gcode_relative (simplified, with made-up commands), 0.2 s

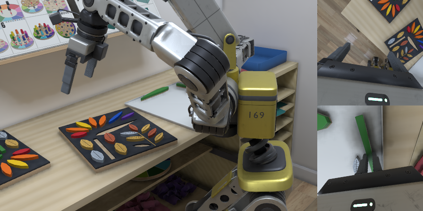R 242 -640 23, 0 0 -100, -47 -88 0, 14. L 365 319 386, 40 -2 -91, -5 -100 0, 110. Base. Camera -46 1120 668, 24 -89 -38, -97 -23 -7

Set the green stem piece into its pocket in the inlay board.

T1 G91 G1 X0.7 Y2.1 Z14.4 A0.0 B0.0 C0.0 S7.2
